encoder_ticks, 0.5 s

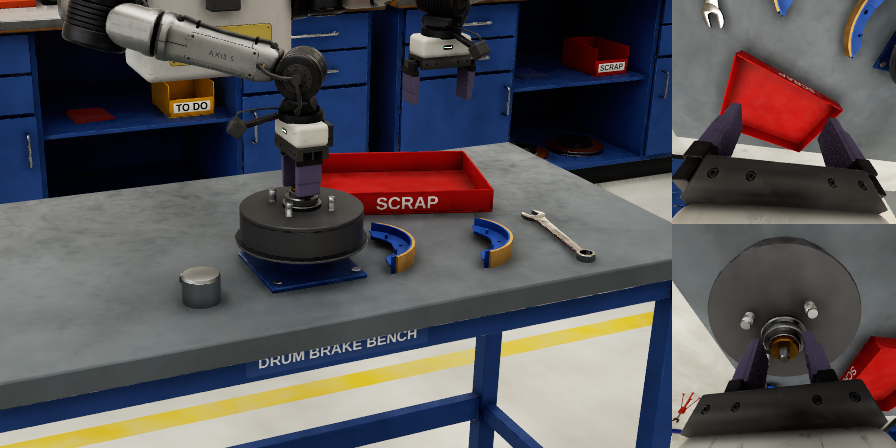R joints 97 14 -107 76 101 -77 -31, 600 -43 144, 0 0 -100, -100 1 0, 45. L joints 103 56 -98 114 98 -90 58, 471 269 227, 0 0 -100, 0 -100 0, 94. Torso joints 310. Base. Camera 2049 -641 682, -85 39 -36, 41 91 1
3154,2213,826,2908,3194,1176,1698,45,3218,2684,939,3346,3161,1024,2704,94,310,0,0,2048

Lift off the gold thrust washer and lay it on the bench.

3163,2210,809,2904,3214,1186,1691,5,3217,2684,938,3346,3161,1025,2704,94,311,0,0,2048
